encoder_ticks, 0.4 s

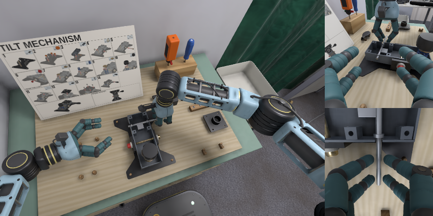R joints 75 4 -82 64 75 -89 59, 519 25 52, -1 3 -100, 100 -1 -1, 13, tips 19 -15 131, 19 15 131, -19 14 131, -19 -15 131. L joints 38 72 -56 87 161 -61 -13, 492 247 125, 24 -94 -22, -97 -25 -1, 59, tips 19 38 131, 19 -38 131, -19 -37 132, -19 38 131. Torso joints 640. Base. Camera 253 182 692, 42 -25 -87, -33 -94 11
2905,2094,1120,2773,2902,1037,2721,13,19,-15,131,19,15,131,-19,14,131,-19,-15,131,2480,2866,1406,3035,3878,1355,1895,59,19,38,131,19,-38,131,-19,-37,132,-19,38,131,640,0,0,2048

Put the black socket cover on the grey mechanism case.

2911,2096,1124,2777,2906,1029,2722,17,19,-17,131,19,17,131,-19,17,131,-19,-17,131,2480,2866,1406,3035,3878,1355,1895,60,19,38,131,19,-38,131,-19,-38,132,-19,38,132,640,0,0,2048
